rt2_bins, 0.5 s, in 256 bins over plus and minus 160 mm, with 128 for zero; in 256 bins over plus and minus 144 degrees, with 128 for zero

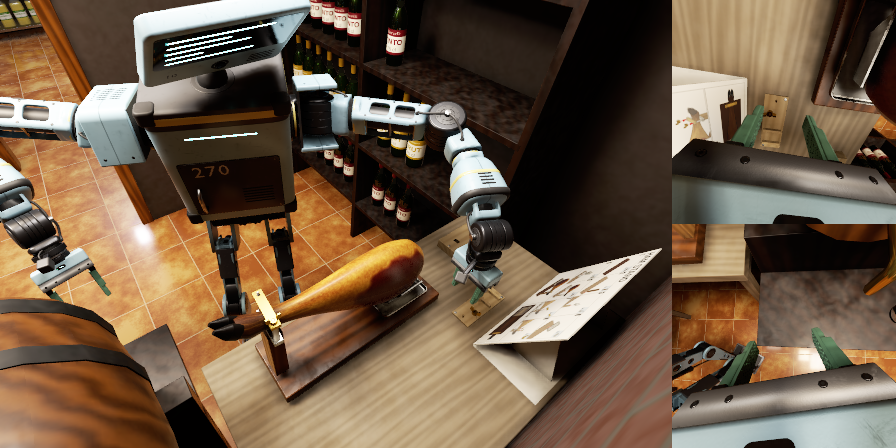R 338 -368 175, 42 32 -85, 61 -79 1, 75. L 455 564 148, -2 -1 -100, -94 -35 2, 55. Base. Camera 944 121 942, -70 14 -70, 19 98 1

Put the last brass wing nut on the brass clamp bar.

0 128 128 128 128 128 128 81 115 197 83 128 128 132 127 128 128 128
